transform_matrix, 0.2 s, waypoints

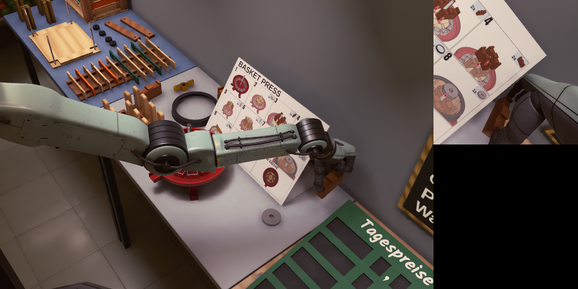R 886 4 104, 9 -15 -98, 87 50 0, 58, tips 20 4 149, 20 107 150, 8 54 75, -14 52 68. Base. Camera 371 -740 1103, 17 68 -72, 97 -23 0
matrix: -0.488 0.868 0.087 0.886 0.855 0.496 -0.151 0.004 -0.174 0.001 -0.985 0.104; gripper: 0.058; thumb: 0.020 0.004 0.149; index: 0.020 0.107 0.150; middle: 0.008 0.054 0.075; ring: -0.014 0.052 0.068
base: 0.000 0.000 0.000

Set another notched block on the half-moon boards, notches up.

matrix: -0.488 0.868 0.086 0.886 0.855 0.496 -0.150 0.004 -0.173 0.000 -0.985 0.110; gripper: 0.043; thumb: 0.021 0.019 0.149; index: 0.020 0.093 0.151; middle: 0.008 0.054 0.076
